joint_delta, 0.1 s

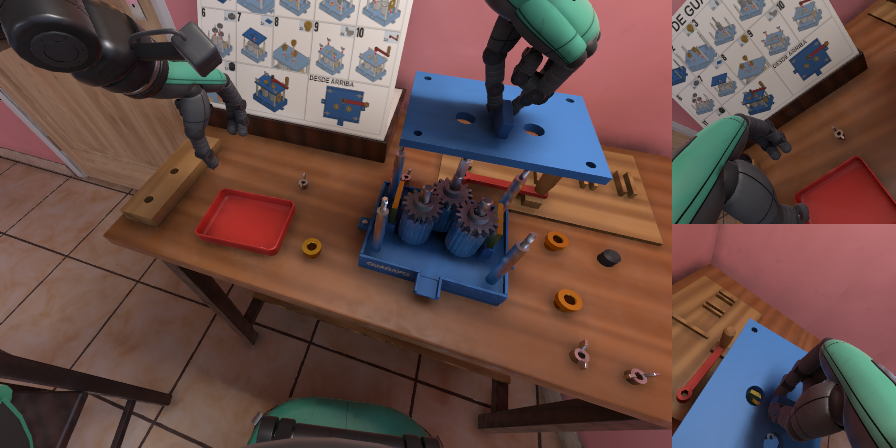R joints 145 19 -125 96 116 -107 160, 465 -145 1071, 8 -1 -100, -21 -98 0, 0, tips 15 36 124, 16 57 125, 6 45 63, -10 43 56, -22 42 51. L joints 114 75 -98 131 70 -68 52, 461 207 992, 0 -1 -100, -99 16 0, 57, tips 15 -10 124, 24 -82 125, 7 -82 125, -10 -41 66, -21 -39 59. Torso joints 225. Base. Head 6 46. Camera 142 9 1265, 58 8 -81, 11 -99 -2

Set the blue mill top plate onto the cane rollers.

R509489514539534506548501t506529487i505471484m500500500r500500500l501499500 L500501500501499500501501t500501500i500500500m500500500r500500500l501500500 B500500500
